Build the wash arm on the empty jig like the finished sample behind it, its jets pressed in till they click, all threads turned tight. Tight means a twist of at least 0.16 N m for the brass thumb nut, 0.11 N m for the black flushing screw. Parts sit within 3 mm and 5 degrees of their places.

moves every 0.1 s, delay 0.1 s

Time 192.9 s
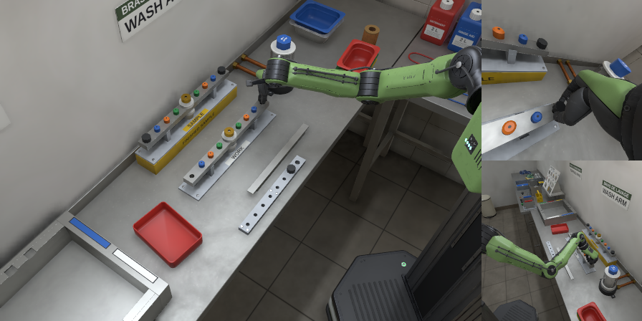C551 R524770538500600500484500599012t515528624i516564625m506545562r490543555e602731508

R500502500
R500502500
R500503499500499500500
R500503499
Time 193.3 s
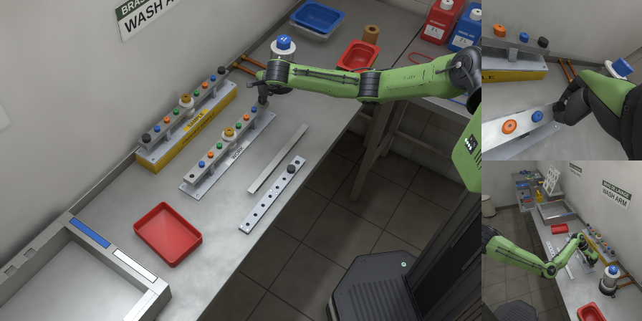C551 R523771538500600500483500599012t515528624i516564625m506545562r490543555e602731508

R501502500
R501502500
R500501500500499500500
hold
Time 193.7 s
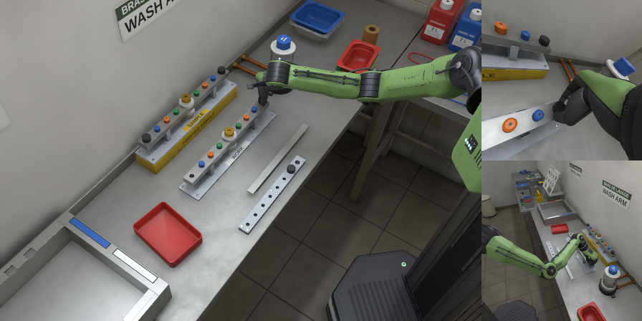C551 R524772538500600500482500598012t515527624i516564625m506545562r490543555e603732508

R500501500500500500500
hold
Rt501514496i502487496
Rt500501499i500499499m500500502r500500502
Rt499495500i500505500m500500503r500499502
Rt496496500i504504500r500499503
Rt490499500i510501500m500500502
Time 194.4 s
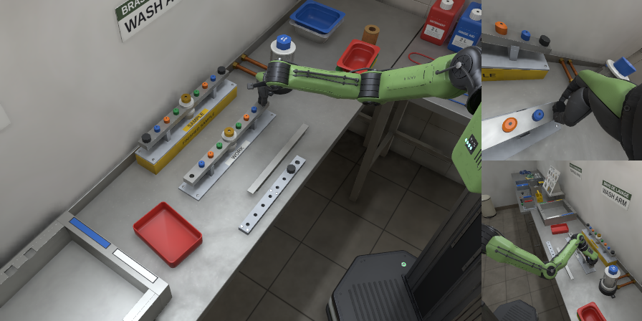C551 R524772538500600500482500598015t515526624i516566625m506545564r490543557e603732508

Rt485505500i514495500m500500502r500500502
Rt486508500i513493500
Rt494509500i506491500m500500502r500500501
Rt504512500i497489498r500500501
